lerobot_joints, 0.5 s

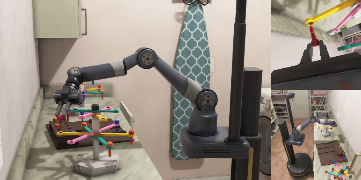R joints -11 60 39 52 66 -80, 716 293 228, 17 77 -61, -97 24 2, 21. Torso joints 594. Base. Camera 400 1821 633, 0 -98 -19, -100 0 0
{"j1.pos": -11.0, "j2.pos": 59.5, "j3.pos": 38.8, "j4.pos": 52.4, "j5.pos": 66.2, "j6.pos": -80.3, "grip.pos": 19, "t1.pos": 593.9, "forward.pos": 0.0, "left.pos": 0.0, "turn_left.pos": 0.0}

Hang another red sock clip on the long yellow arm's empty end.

{"j1.pos": -11.4, "j2.pos": 60.5, "j3.pos": 37.5, "j4.pos": 52.4, "j5.pos": 66.4, "j6.pos": -80.2, "grip.pos": 0, "t1.pos": 593.9, "forward.pos": 0.0, "left.pos": 0.0, "turn_left.pos": 0.0}
